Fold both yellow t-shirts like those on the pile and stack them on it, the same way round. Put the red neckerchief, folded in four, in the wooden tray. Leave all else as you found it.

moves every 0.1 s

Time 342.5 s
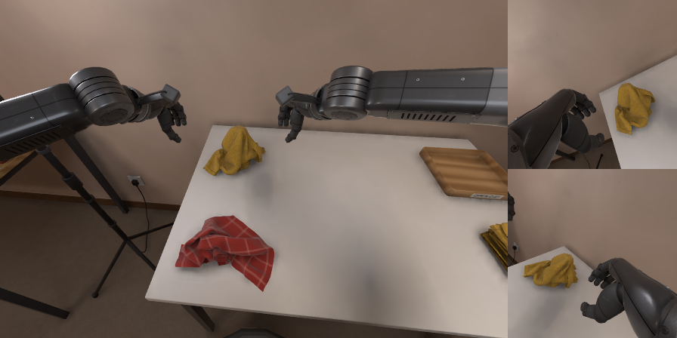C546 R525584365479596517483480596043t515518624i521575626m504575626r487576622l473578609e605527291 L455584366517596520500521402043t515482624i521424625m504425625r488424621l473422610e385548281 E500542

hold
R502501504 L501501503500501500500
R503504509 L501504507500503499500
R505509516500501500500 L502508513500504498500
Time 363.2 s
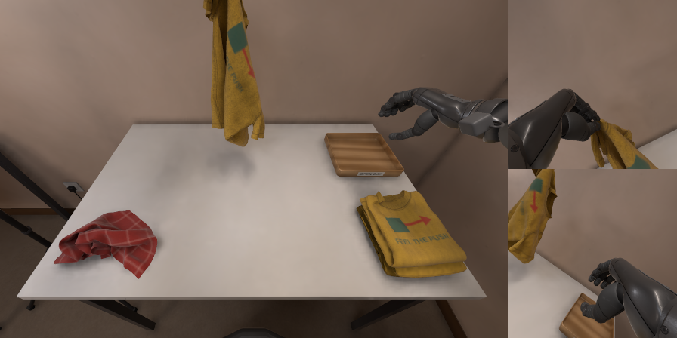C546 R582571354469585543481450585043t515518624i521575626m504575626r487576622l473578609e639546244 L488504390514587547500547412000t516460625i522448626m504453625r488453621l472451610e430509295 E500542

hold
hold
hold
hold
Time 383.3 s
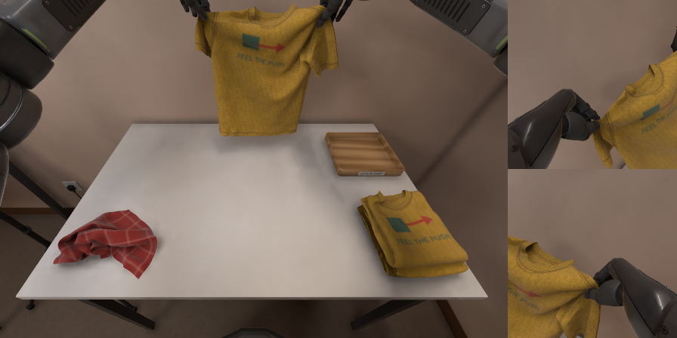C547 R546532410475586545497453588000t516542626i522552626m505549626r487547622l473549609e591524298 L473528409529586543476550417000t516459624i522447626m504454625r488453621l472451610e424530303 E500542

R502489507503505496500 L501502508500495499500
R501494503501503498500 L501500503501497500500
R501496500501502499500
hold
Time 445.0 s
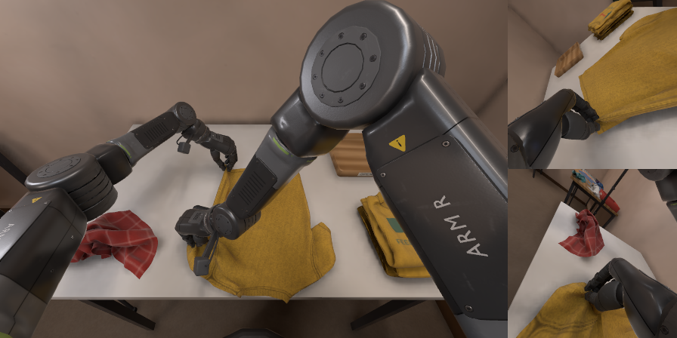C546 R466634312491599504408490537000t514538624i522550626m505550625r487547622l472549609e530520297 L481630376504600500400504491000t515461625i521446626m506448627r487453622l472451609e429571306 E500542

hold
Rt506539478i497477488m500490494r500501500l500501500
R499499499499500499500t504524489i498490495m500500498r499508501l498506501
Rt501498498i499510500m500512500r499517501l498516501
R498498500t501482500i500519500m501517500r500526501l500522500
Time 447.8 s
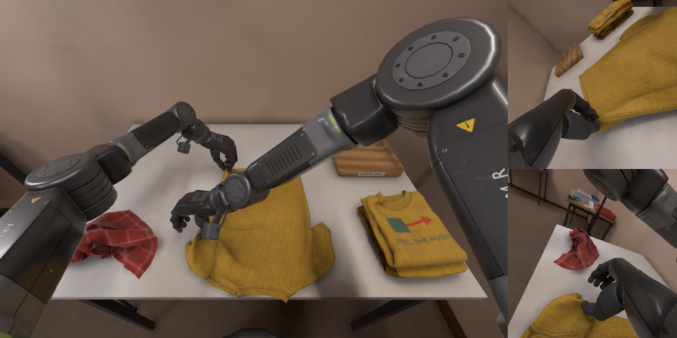C547 R464621313477596486409483537037t515521624i521573626m504572626r488573621l472575609e553526305 L481630376504600500400504491000t515461625i521446626m506448627r487453622l472451609e429571305 E500542

R502481503491500507500
R502483502492500506500
R502486501493500505500
R501489501495500504500
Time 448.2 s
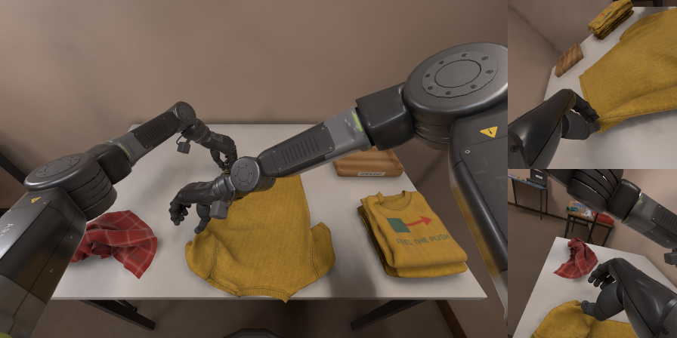C547 R464616314470593477410481539037t515521624i521573626m504572626r488573621l472575609e564532307 L480630376504600500400504491000t515461625i521446626m506448627r487453622l472451609e428571305 E500542

R501492501496500503500e515514502
R501495500498500502500
hold
hold
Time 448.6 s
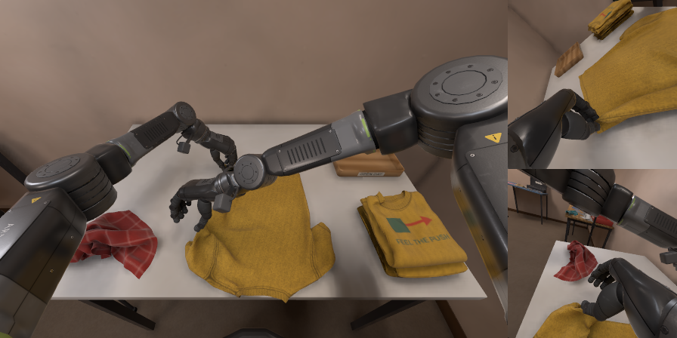C547 R465614315467591473410479539037t515521624i521573626m504572626r488573621l472575609e568535308 L480630376504600500400504491000t515461625i521446626m506448627r487453622l472451609e428571305 E500542

hold
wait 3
Re504507501
hold
Re506513502
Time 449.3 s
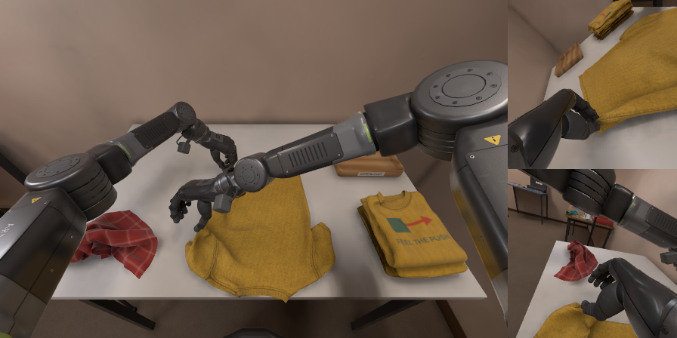C547 R465614314467591473410479539037t515521624i521573626m504572626r488573621l472575609e569537308 L481630376504600500400504491000t515461625i521446626m506448627r487453622l472451609e428571305 E500542

Re509513501
Re508519502
Re510519501
Re512526501
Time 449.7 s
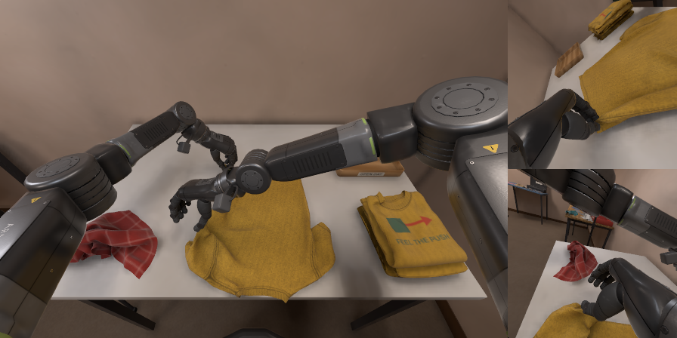C546 R465613315467591473410479539037t515521624i521573626m504572626r488573621l472575609e572543309 L481630376504600500401504491000t515461625i521446626m506448627r487453622l472451609e428571306 E500542

R500498499e513530500
Re513537499
Re511536498
hold
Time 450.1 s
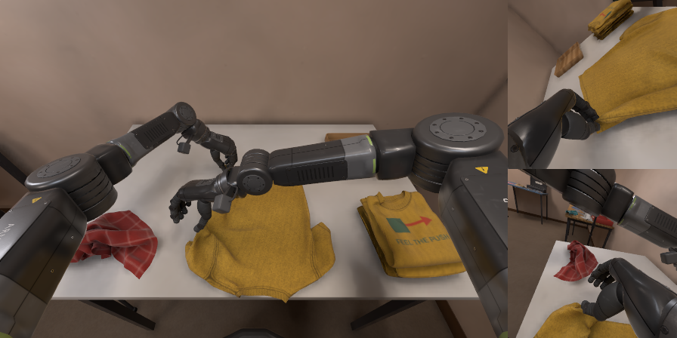C546 R464614315467591473410479539037t515521624i521573626m504572626r488573621l472575609e577555308 L481630376504600500400504491000t515461625i521446626m506448627r487453622l472451609e429571305 E500542

R501499499
hold
hold
R499500497501499499500
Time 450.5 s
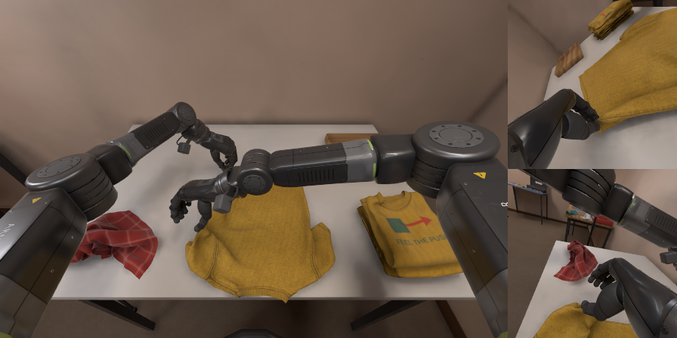C546 R465614315467591473410479539037t515521624i521573626m504572626r488573621l472575609e578557308 L481630376504600500400504491000t515461625i521446626m506448627r487453622l472451609e429571306 E500542

R499501496502498497500
R497502494503497494500
R497504492504496492500
R495506491505495491500
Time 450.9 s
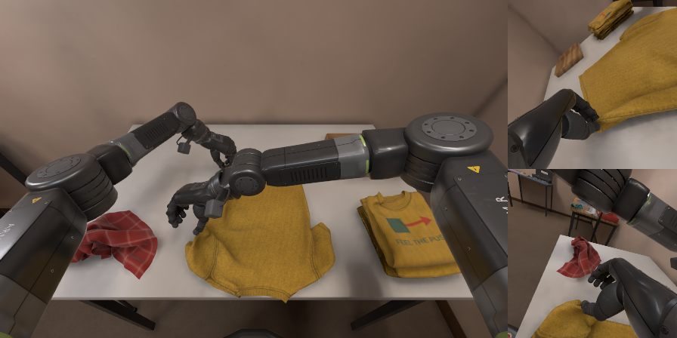C546 R464615313475594476408484535037t515521624i521573626m504572626r488573621l472575609e574554309 L480630376504600500400504491000t515461625i521446626m506448627r487453622l472451609e429571306 E500542

R496509490505494489500
R496511491505494488500
R496513492505494489500
R496514493506494489500
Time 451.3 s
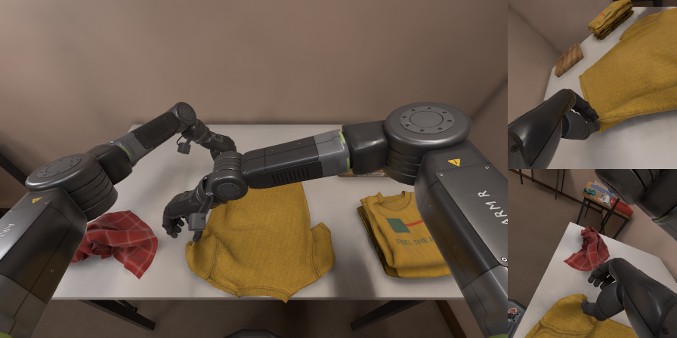C546 R463620310492598481404497527037t515521624i521573626m504572626r488573621l472575609e565550310 L481630376504600500400504491000t515461625i521446626m506448627r487453622l472451609e429571306 E500542

R498515493506494489500
R499517494506495491500
R500519495505496494500
R500521496504497496500
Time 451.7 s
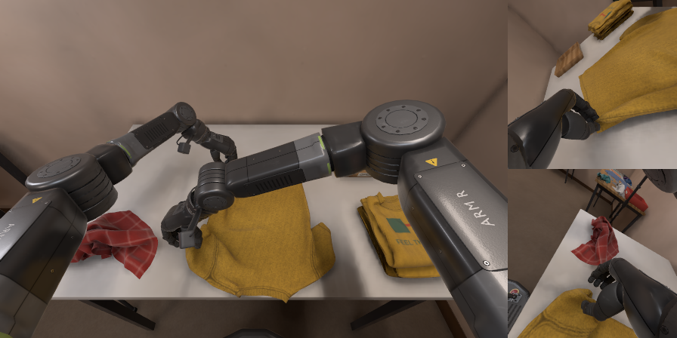C546 R462628308505599488402508520037t515521624i521573626m504572626r488573621l472575609e557550310 L481630376504600500400504491000t515461625i521446626m506448627r487453622l472451609e429571306 E500542

R500519497504497497500e489505500
R501516498503498498500e491504500
R500511498502499499500
hold
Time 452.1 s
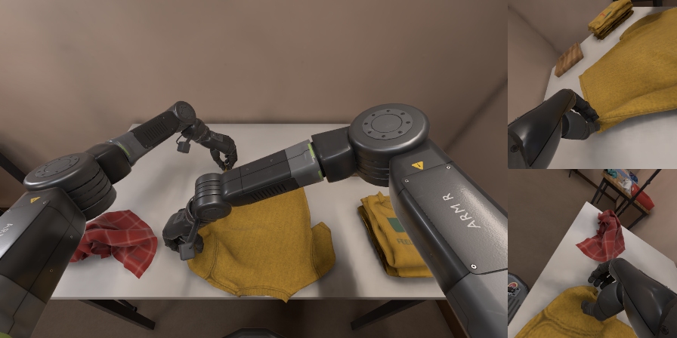C547 R462635307509599493402510517037t515521624i521573626m504572626r488573621l472575609e553551310 L481630376504600500400504491000t515461625i521446626m506448627r487453622l472451609e428571305 E500542

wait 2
R501499499
hold
Rt500505500i500494500m500494500r500495500l500494500
hold
Rt500505500i500494500m500494500r500495500l500494500
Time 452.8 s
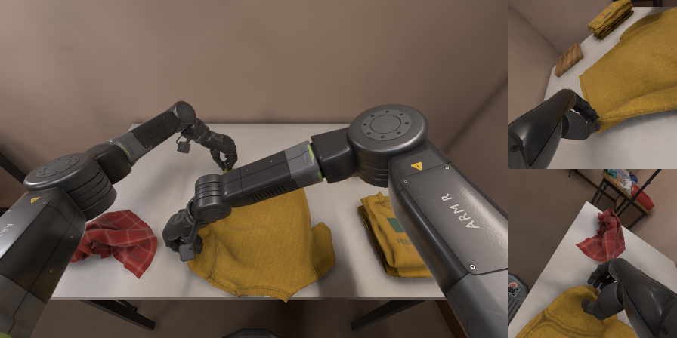C547 R462635307509599493402510517032t515523624i521570626m504570626r488571622l472572609e553552310 L481630376504600500401504491000t515461625i521446626m506448627r487453622l472451609e428571305 E500542

Rt500505500i500494500m500494500r500495500l500495500
Rt500504500i500494500m500494500r500495500l500495500
Rt500504500i500494500m500494500r500495500l500495500
Rt500504500i500494500m500494500r500495500l500495500
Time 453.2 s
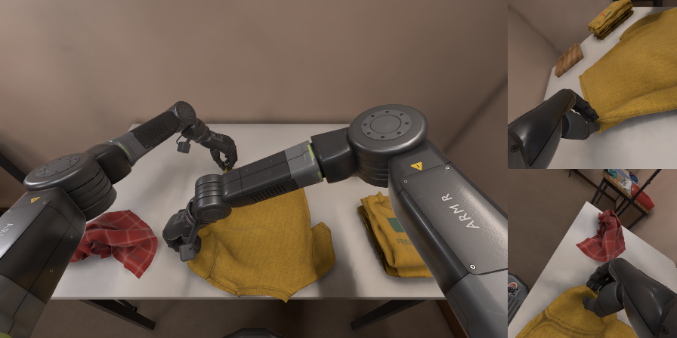C547 R462635307509599493402510517018t515529624i521562626m504561626r488564622l472565609e553552310 L481630376504600500400504491000t515461625i521446626m506448627r487453622l472451609e428571305 E500542

Rt500505500i500494500m500494500r500495500l500496500
Rt500505500i500494500m500494500r500495500l500496500
Rt500505500i500493500m500494500r500495500l500496500
Rt500505500i500493500m500494500r500495500l500496500
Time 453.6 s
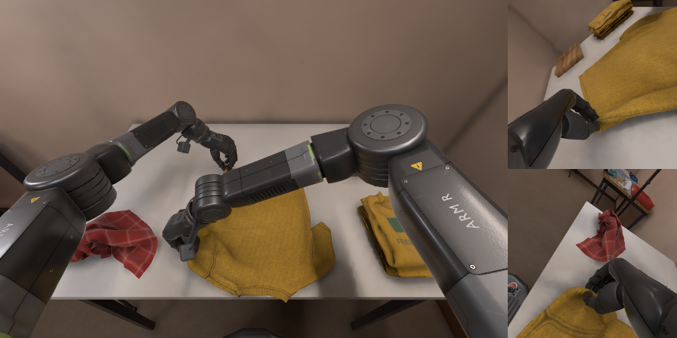C547 R462635307509599493402510517005t515534625i521555626m504554626r488558622l472560609e553552310 L481630376504600500400504491000t515461625i521446626m506448627r487453622l472451609e428571305 E500542

Rt500505499i500492498m500494499r500495500l500496500
Rt500506500m500494499r500495500l500496500
Rr500495500l500496500
Rt501518494i499491496m500496497r500494500l500493500
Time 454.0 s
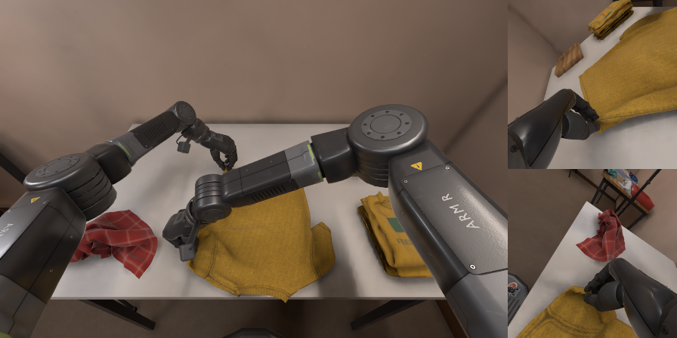C547 R462635307509599493402510517000t515535626i522549625m504548626r488551622l472555609e553552310 L481630376504600500400504491000t515461625i521446626m506448627r487453622l472451609e428571305 E500542

Rt504534484i497483492m501491495
Rt506545474i496476487m501487493
Ri496477488m501488494
hold
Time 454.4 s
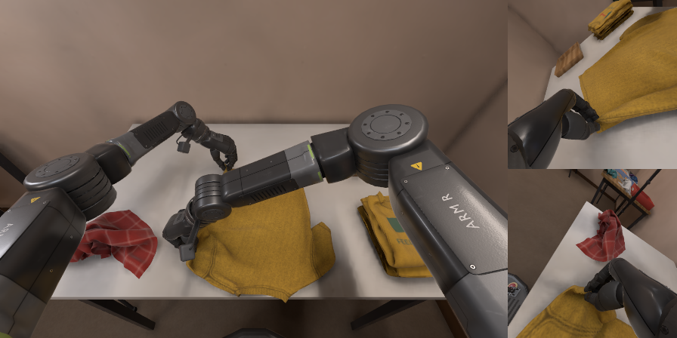C547 R462635307509599493402510517000t515537625i522548625m505547625r488547622l472549609e553552310 L481630376504600500400504491000t515461625i521446626m506448627r487453622l472451609e428571305 E500542

hold
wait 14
R499496499501499500500
R497492499e501505500
R495487500500498501500e503508500
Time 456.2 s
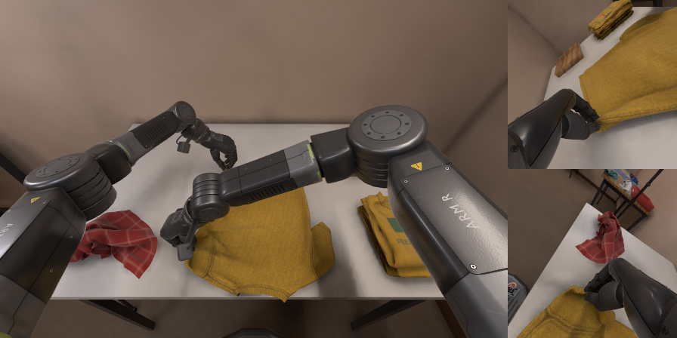C547 R461633307509599493402510516000t514538625i521549625m504547625r488547622l472549609e553552310 L481630376504600500401504491000t515461625i521446626m506448627r487453622l472451609e428571305 E500542

R496484500500497501500e504505500
R499481501501497502500e505497500
R502479500501497503500e509493501
R508478501501497503500e515491501 L502498499500501500500
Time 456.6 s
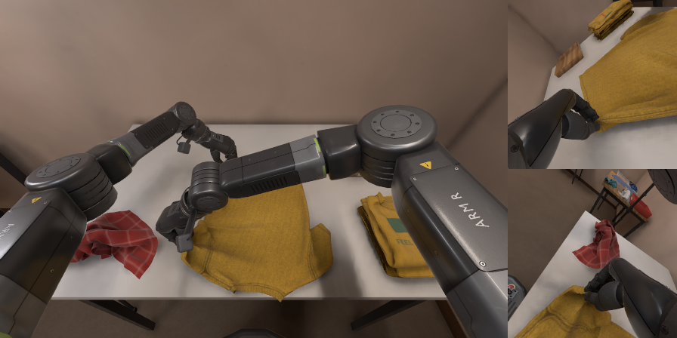C546 R460627308507600494401507513000t514538625i521549625m504547625r488547622l472549609e556552310 L481630376504600500400504491000t515461625i521446626m506448627r487453622l472451609e429571306 E500542

R513478500501496503500e520492500
R518478501501496504500e525491499 L504497500500501499500
R520480500500496504500 L504498499
R521483500501497504500 L505500498
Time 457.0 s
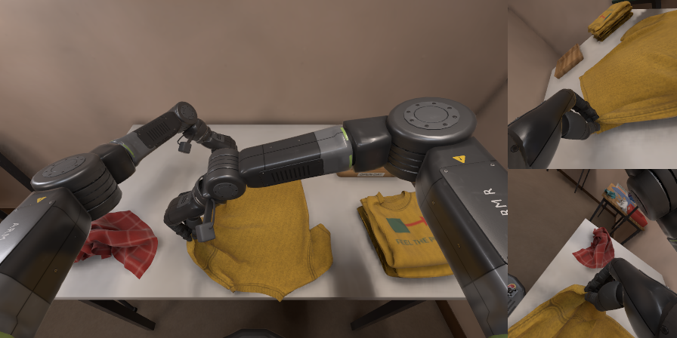C546 R467618309501600496400502507000t514538625i521549625m504547625r488547622l472549609e565549310 L482630376505600500400505492000t515461625i521446626m506448627r487453622l472451609e430571306 E500542

R520485500501497504500 L503498499
R521487500501496506500 L503499499500501499500
R522488500501496508500 L503499499
R524489500502496509500 L504500498500500499500
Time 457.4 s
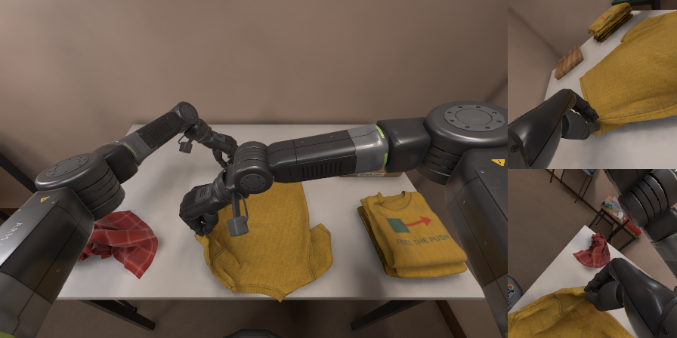C546 R474614309494600497400494502000t514538625i521549625m504547625r488547622l472549609e577549308 L483630376506600500400506493000t515461625i521446626m506448627r487453622l472451609e432571306 E500542

R524490500502497509500 L504499498
R523493499501497508500 L503499498
R521495499501497507500 L502499499501500499500
R516497499500498505500 L502500499
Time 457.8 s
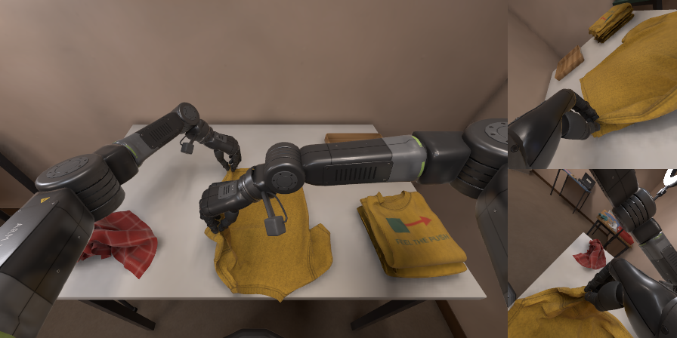C546 R484610310481598499402481497000t514538625i521549625m504547625r488547622l472549609e591553304 L484630376507600501401507493000t515461625i521446626m506448627r487453622l472451609e431572306 E500542

R511497500500498504500
R505498499500499502500
hold
hold
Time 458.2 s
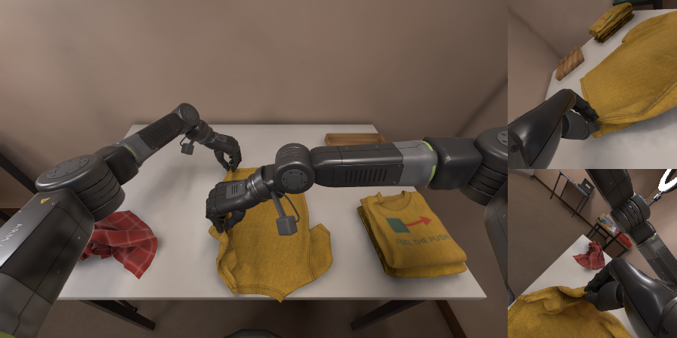C546 R486610310479598499402479496000t514538625i521549625m504547625r488547622l472549609e595555302 L484630376507600501401507493000t515461625i521446626m506448627r487453622l472451609e431572306 E500542

hold
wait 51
R503500499500500501500e505501498
R507500499500499503500e508504496
R513501500500499505500 L502499499500501499500
